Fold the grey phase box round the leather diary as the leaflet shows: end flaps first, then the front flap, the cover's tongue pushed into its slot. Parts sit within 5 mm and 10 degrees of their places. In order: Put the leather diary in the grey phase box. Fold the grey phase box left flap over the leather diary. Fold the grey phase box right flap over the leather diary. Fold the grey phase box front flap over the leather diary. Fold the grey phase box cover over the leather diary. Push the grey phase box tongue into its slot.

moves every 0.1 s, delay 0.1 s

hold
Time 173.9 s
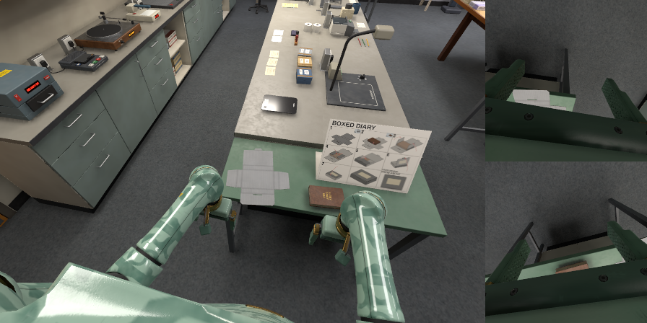C550 R567662310500600501404500526110e559612238 L480667331500600501403500526110e443612268

R500499500 L500499500
Re498503500 Le501504499
R500500500 L500500500
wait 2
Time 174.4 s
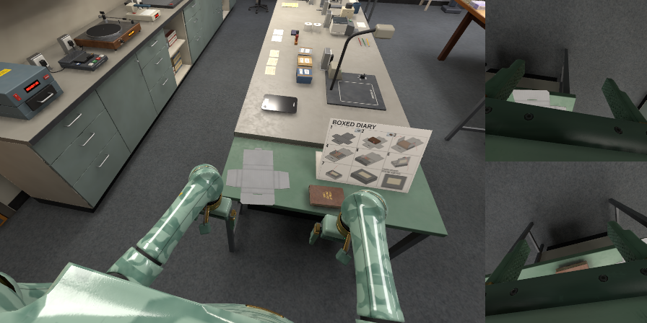C550 R567662310500600501404500526110e558612238 L480666331500600501403500526110e444613268

hold
Re509503499
Re518504498
hold
hold
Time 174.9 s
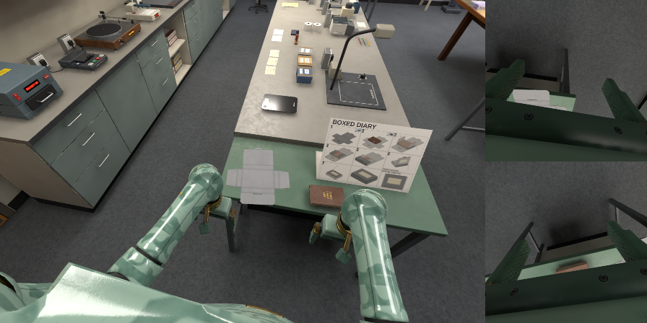C550 R567661310500600501404500526110e562612237 L480666331500600501403500526110e444613268

hold
hold
hold
B503504497
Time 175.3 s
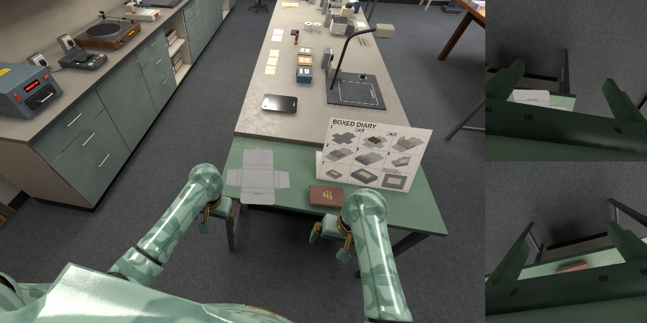C550 R567661310500600501404500526110e563612237 L480666331500600501403500526110e444613268

B507508493
B511513488
B515518484
R499500501 L499500501 B519523480
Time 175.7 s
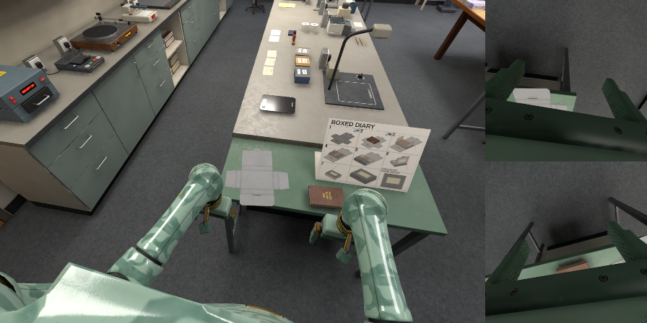C550 R566661310500600501404499526110e561612239 L480665331500600501403499526110e443613270

B522527476
B525531472
B528534470
B531536467
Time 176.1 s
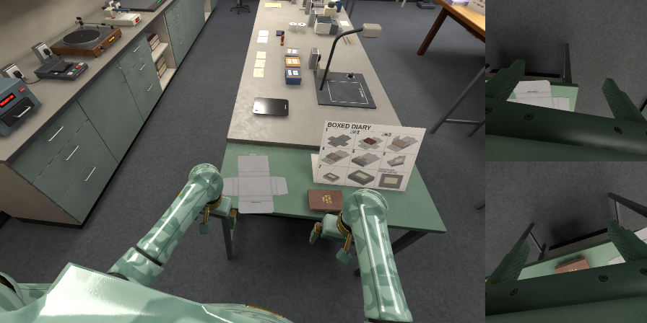C550 R567661310500600501404500526110e563612238 L480665331500600501403500526110e444613268

B532538466
B533540465
L500500500 B534540464
B535541463
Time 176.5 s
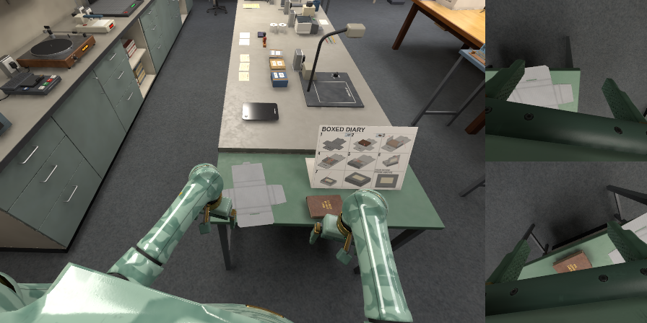C550 R567661310500600501404500526110e563612237 L480665331500600501403500526110e444613268

B534540464
B534540464
B532537466
B530535468
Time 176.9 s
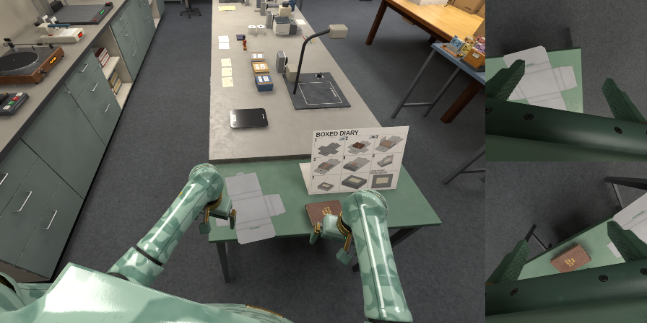C550 R567661310500600501404500526110e563612237 L480666331500600501403500526110e444613268

B527533471
B524529474
B521526477
B518522481
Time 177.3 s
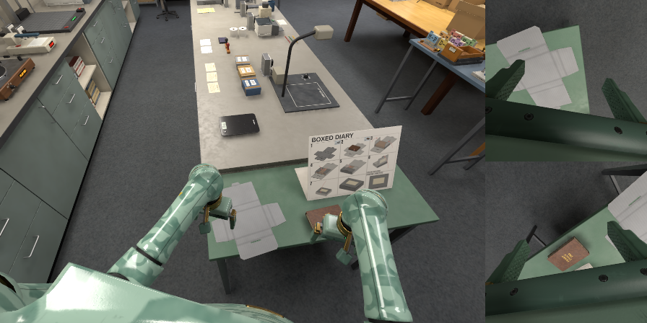C550 R567661310500600501404500526110e563612237 L480666331500600501403500526110e444613267

B513517486
B509511490
B505506494
hold
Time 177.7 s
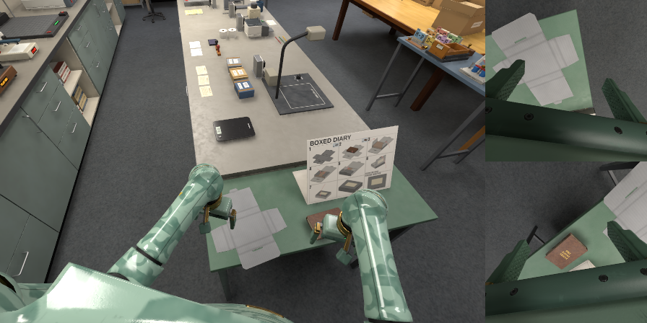C550 R567661310500600500404500526110e563612237 L481666331500600500403500526110e445612267

B501501499
B501501499
B502502498
B502503498
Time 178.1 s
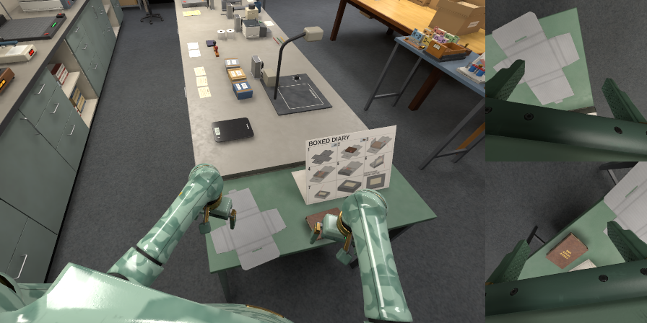C550 R567661310500600501404500526110e562612238 L480665331500600501403500526110e444613268

B503504497
B503504496
B504505496
B504505495
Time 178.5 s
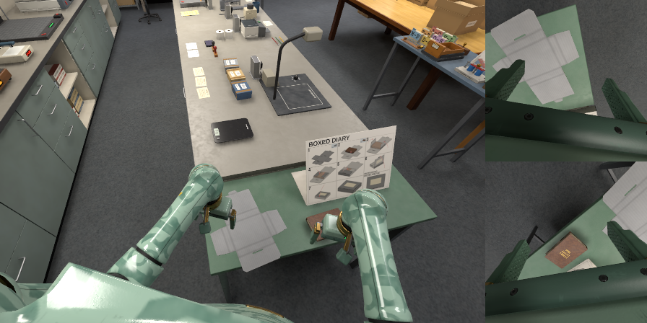C550 R567661310500600501404500526110e563612237 L480666331500600501403500526110e444613268

B505506495
B505507494
B506507494
B506507493
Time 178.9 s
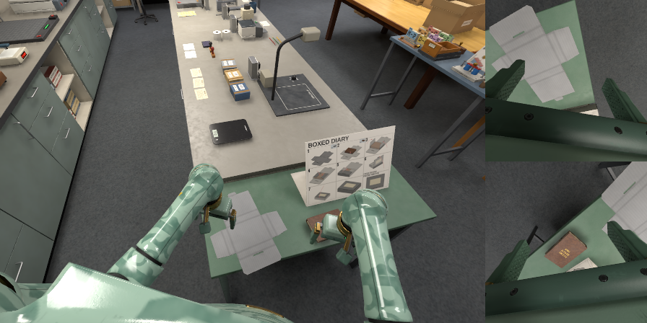C550 R567661310500600501404500526110e563612237 L480666331500600501403500526110e444613268

B507508493
B507509493
B507509493
B507509492
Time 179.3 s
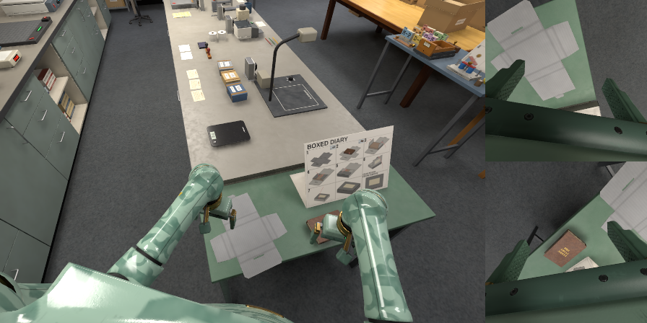C550 R567661310500600501404500526110e562612238 L480665331500600501403500526110e444613268

B507509492
B507508492
B507508492
B507509492
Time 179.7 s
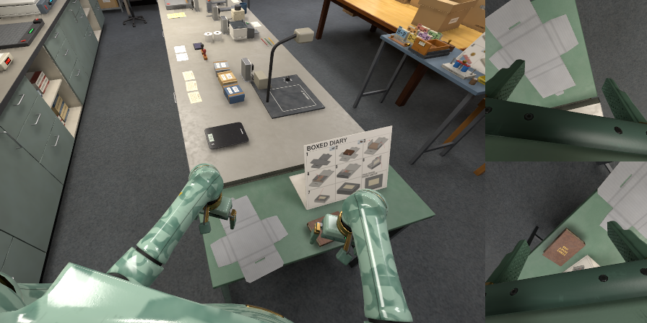C550 R567661310500600501404500526110e563612237 L480666331500600501403500526110e444613268

B507509493
B506508493
B506508493
B506508493
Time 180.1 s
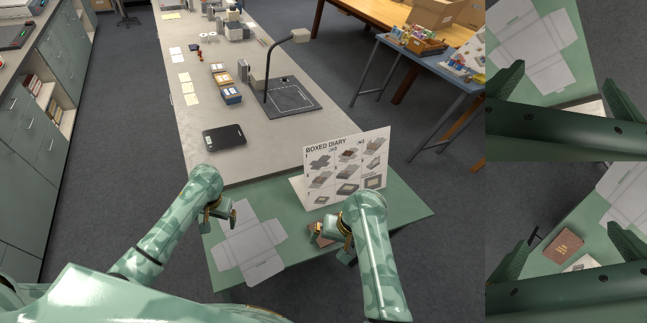C550 R567661310500600501404500526110e563612237 L480666331500600501403500526110e444613268

B506507494
B506507494
B505506495
B504506495
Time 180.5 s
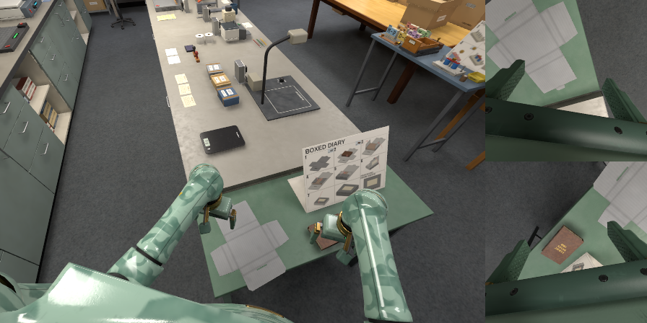C550 R567661310500600501404500526110e563612237 L480666331500600501403500526110e444613268

B504505495
B504504496
B503503497
B502503498
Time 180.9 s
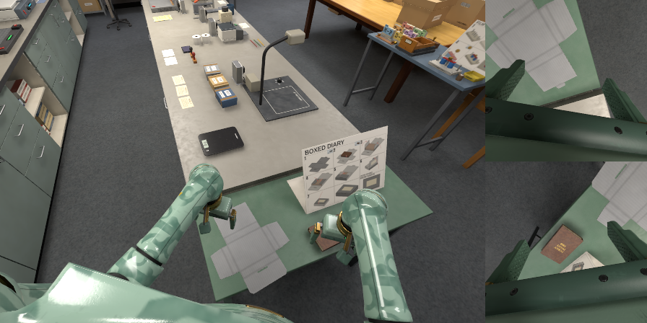C550 R567661310500600501404500526110e563612238 L480665331500600501403500526110e444613268

B502503498
hold
hold
hold
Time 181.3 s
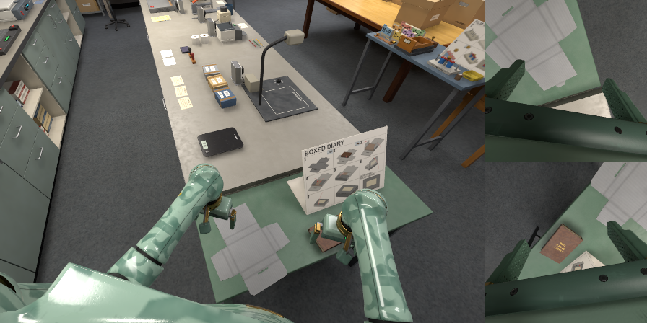C550 R567661310500600501404500526110e563612237 L480666331500600501403500526110e444613268

hold
hold
hold
hold
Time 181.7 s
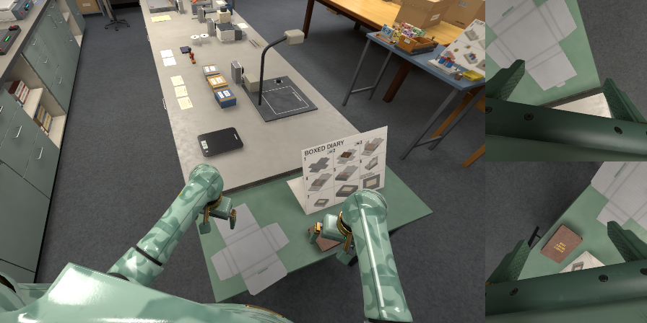C550 R567661310500600501404500526110e563612237 L480665331500600501403500526110e444613268

hold
hold
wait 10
Le495499503
Le483497511
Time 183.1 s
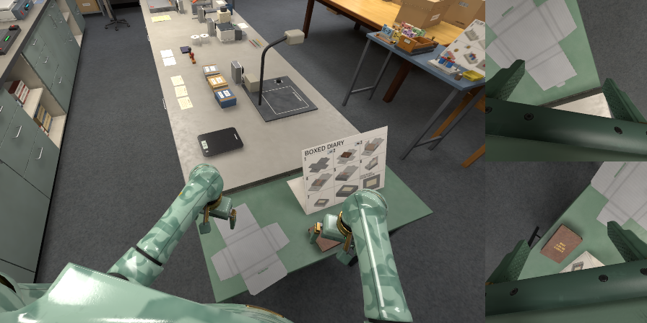C550 R567661310500600501404500526110e563612237 L480666331500600501403500526110e444613268

Le472493519
Le468490524
Le469487526
L500499500e472484527
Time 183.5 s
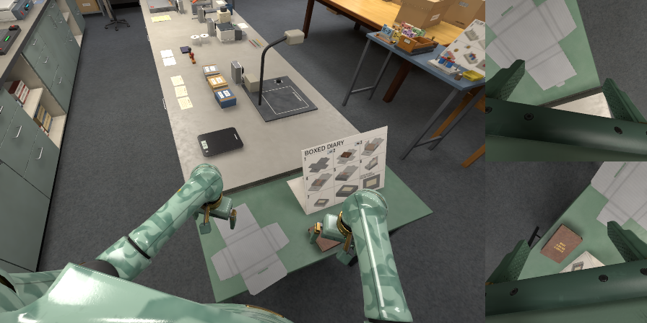C550 R567661310500600501404500526110e563612237 L481666331499600501403499526110e435610274

L500499500e475482528
Le478480528
Le480479528
R500499500500499500500 L499499500500499500460e485480525
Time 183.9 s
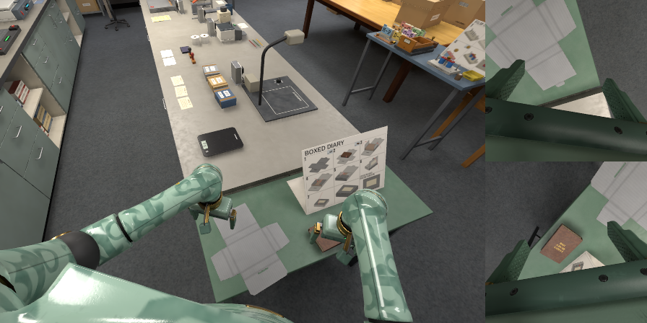C550 R567661310500600501404500526110e563612237 L481666331499600501403499526110e424603285

R501498502500497500500 L499499499499499500460e491488514
R503495504500493500500 L500498499499499499460
R505493506500488500500 L500497499500498499460
R506490508500484500500 L499495498500497500460
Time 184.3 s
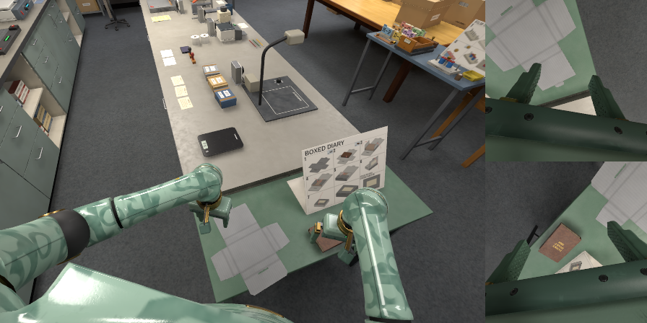C550 R567660311500600501402500522110e564612238 L480665331500600501403499525068e420598292

R507489509500481500500 L499494497500496500461
R508488511500480500500 L499494497500495500500
R508488511500480500500 L498493497500494500500
R508488511500480500500 L498491496500494500500
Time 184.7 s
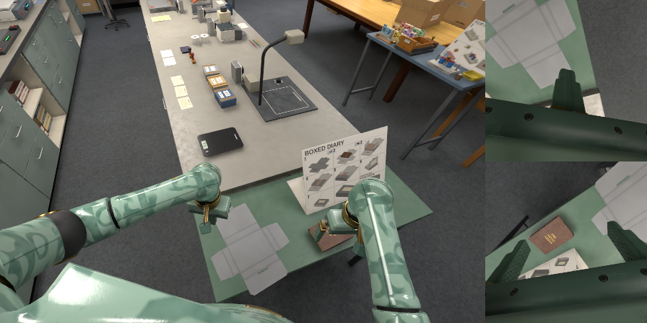C550 R570656315500600501400500496110e568611242 L480663330500600501402500519000e419598291

R507488510500480500500 L498491496500493500500
R507488510500480500500 L498490496500492500500
R508488510500480500500 L498490495500492500500
R508488511500480500500 L498490495500492500500
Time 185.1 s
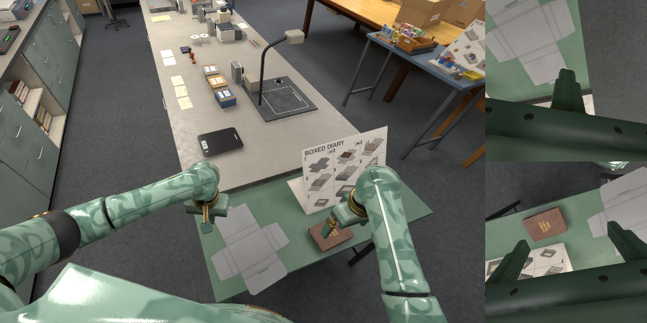C550 R573651319500600501406500467110e572608247 L479660329500600501400500509000e417597291

R508488511500480500500 L498491495499492500500
R507488511500481500500 L497491496499492500500
R507488511500480500500 L497490496500492500500
R507488510500480500500 L498490496500493500500
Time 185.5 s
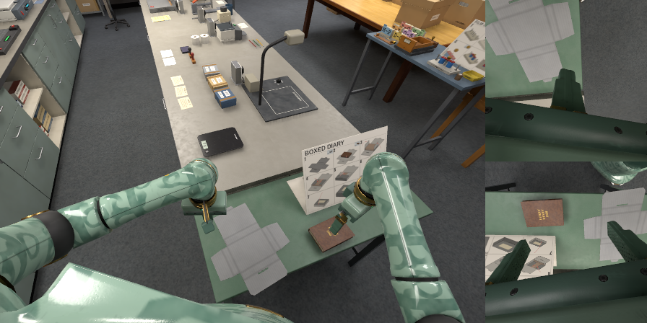C550 R576646324500600500419500441110e577605252 L478656327500600500400500497000e415597290

R508487510500480501500 L498490495500492500500
R508488510500481501500 L498490495500492500500
R508488511500480500500 L498490495500492500500
R507488510500480500500 L498490496500493500500
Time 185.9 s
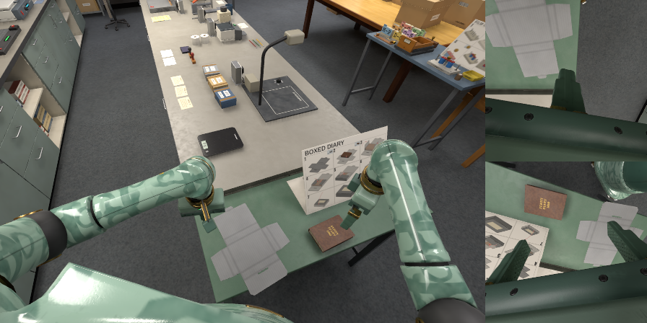C550 R579641328499600500439500421110e581602257 L477652325500600501401500486000e413596290

R507488511500480500500 L498490496500493500500
R508488511500481500500 L498490495499492500500
R508488510500481500500 L497490495499492500500
R507488510500480500500 L497490496500492500500
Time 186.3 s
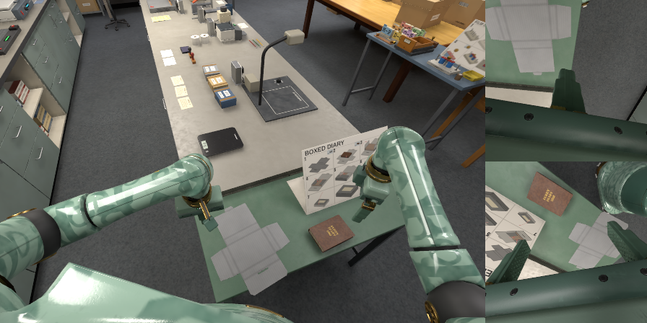C550 R582636333500600500465500406110e585597262 L476647323500600501403500475000e411594290

R507488510501480500500 L498490496500492500500
R507487511501480500500 L498491495500492500500
R508488510500480500500 L498491496500493500500
R508488511500480500500 L498492496500493500500
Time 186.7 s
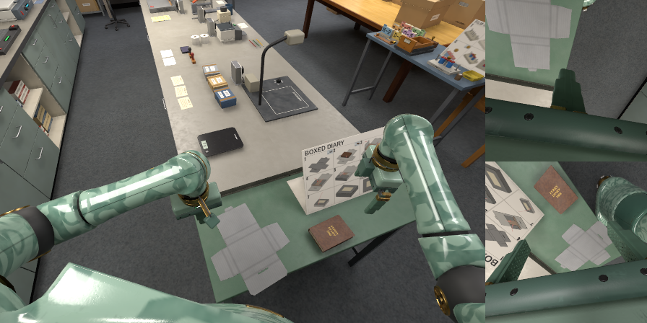C550 R585631337500600500493500400110e588593266 L475643321501600501407501464000e409593291

R508488511500480500500 L499492496500494500500
R507488510500480500500 L498494497500495500500
R507488509500481500500 L499495498499496500500
R506489509501483500500 L499496498499497500500
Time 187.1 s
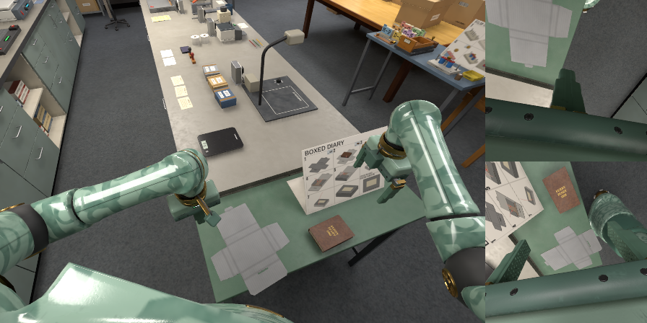C550 R589627342500600499522499402110e590587271 L475640320501600501410501456000e408592291

R504492507501488500500 L499497498500498500500
R503495504500493500500 L499498499
R501497501500497500500 L500499499
R500499500
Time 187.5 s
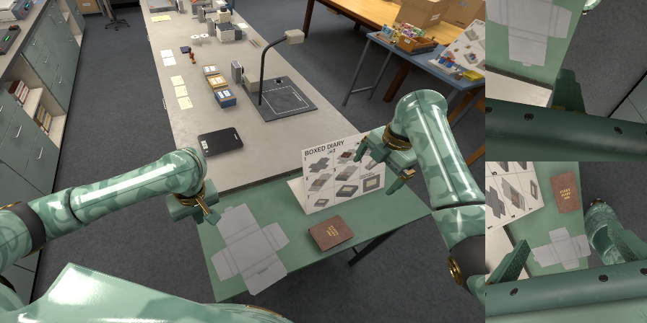C550 R591623345500600500540500408110e591584274 L474639319501600501412501453000e407591292

hold
hold
hold
R500502499 L500502500
R500506499e502506500 L500506500e499502505
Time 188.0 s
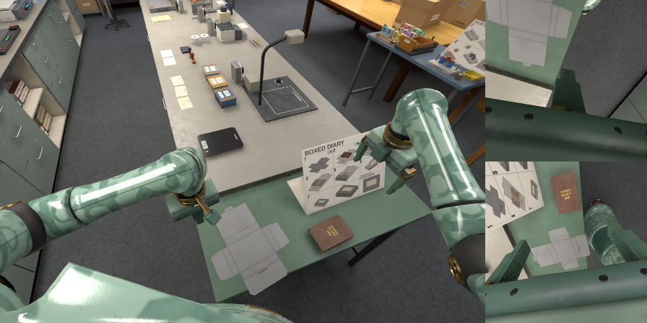C550 R591623345500600500541500409110e591584274 L474639319501600501412501453000e407591292

R500511500e503511500 L500511499e497505508
R500515500e503515500 L499515499e496508508
R500518500e503517500 L500518500e497512507
R500522500e504520500 L500522500e498515506
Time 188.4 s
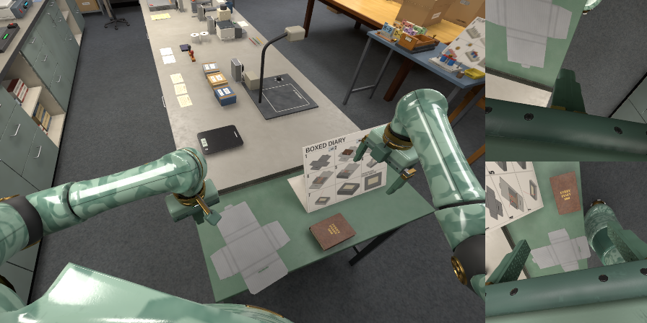C550 R591623345500600500541500409110e592582274 L474639319501600501412501453000e406588294

R500526499e503522499 L500526500500499500500e499518505
R500527500e502521499 L499527500e499519503
R500525500e502521499 L500524500e499519503
R500521500e503521500 L500521499e499518503
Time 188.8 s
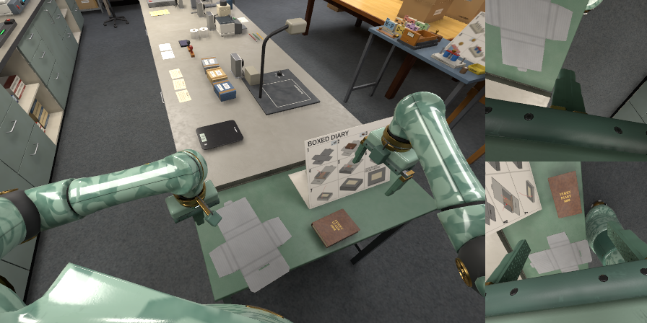C550 R591625345500600500541500409110e593582273 L474641319500600500412500453000e405586295

R500520499e502521500 L500520499e499518504
R500521499e502521500 L499522499e499519503
R500522499e502521500 L500522500e499519503
R500521500e502520500 L500521500e500519503
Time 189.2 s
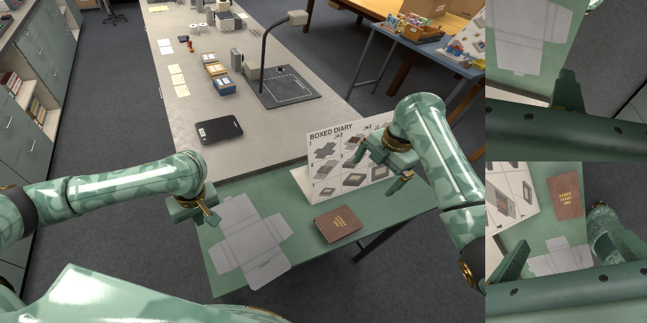C550 R591625344500600500541500409110e594582273 L474641319500600500412501453000e405584296

R500522500e502520500 L500521500e500519503
R500521500e502521500 L500521499e500519503
R500520499e502521500 L500520499e500519503
R500519500e502520501 L500520499e500519503
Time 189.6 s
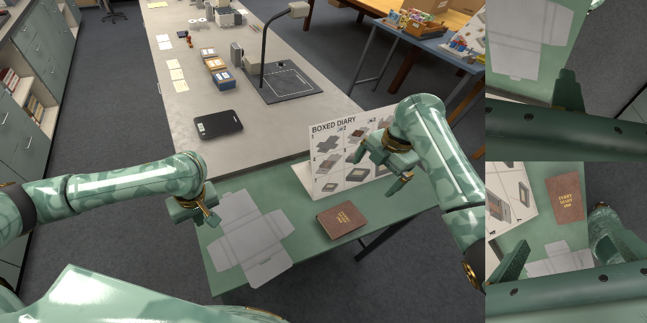C550 R591625344500600500541500409110e595582273 L474641319500600500412501453000e404584297

R500521500e502520500 L500521500e500519503
R500522499e502521500 L500522500e500519503
R500521499e503521500 L500521500e500519503
R500520499e503521501 L499519500e499519503
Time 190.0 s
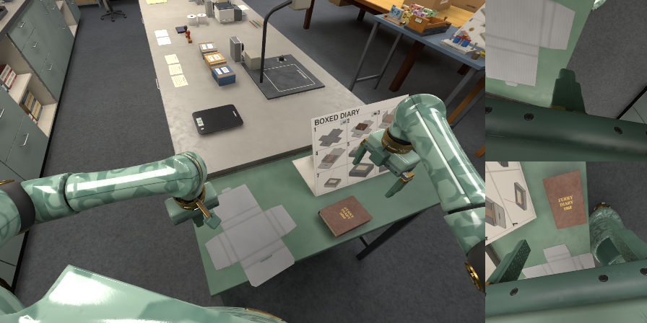C550 R590625343500600500541500409110e596582272 L474641318500600500412501453000e404583298

R500521500e503521501 L499521499e499520503
R500522500e503522501 L500522499e500520503
R500523500e503522501 L500522500e500521503
R500522500e503522501 L500522500e500520503
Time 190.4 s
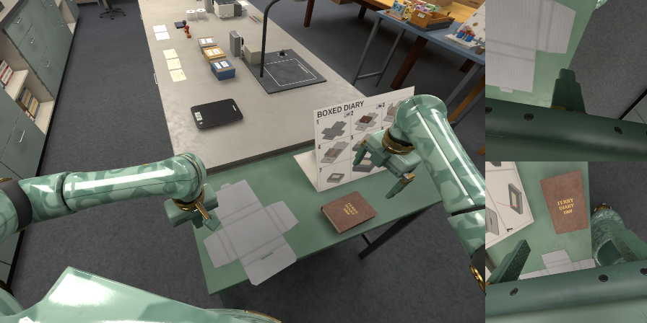C550 R590625343500600500541500409110e596581271 L474641317500600500412501453000e404581298

R500521499e504521501 L500522499e500520503
R500520499e504520501 L500520499e500519504
R500521500e504520501 L500520500e500519504
R500521500e504521501 L500521500e500520504
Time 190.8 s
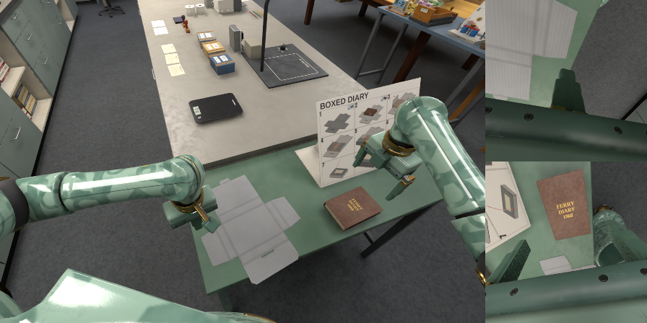C550 R590625341500600500541500409110e598581270 L473641316500600500412501453000e403581298

R500520500e505521501 L500521500e500520504
R500521499e505521501 L500521500e500520504
R500521499e506520501 L500521500e500519504
R500519499e507519501 L500519500e499518505
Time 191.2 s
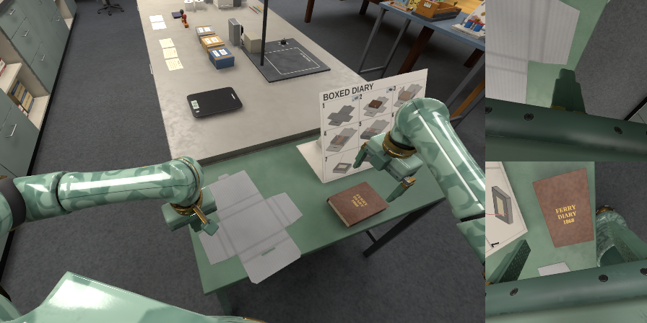C550 R590625340500600500541500409110e599581269 L473641314500600500412501453000e402580298

R500515500e508517502 L500515499e499516506
R500511500e508513502 L499511499e499513506
R500505500e507505501 L500506500e500506504
Re504500500
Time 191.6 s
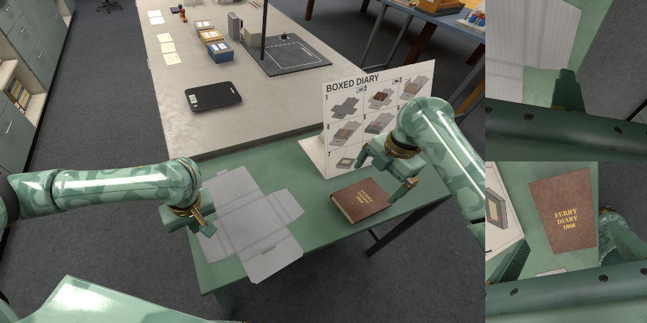C550 R589623338500600500541500409110e603580268 L472638313500600501412501453000e401578298

hold
hold
hold
R500506499
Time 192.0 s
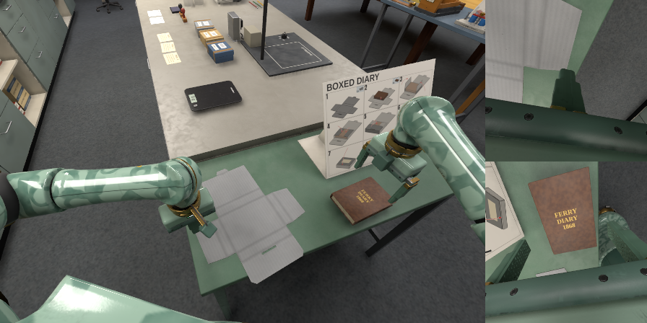C550 R589623338500600500541500409110e603579268 L473639313501600501412501453000e401578299

R500513499
R500523499
R500529498
R500531498
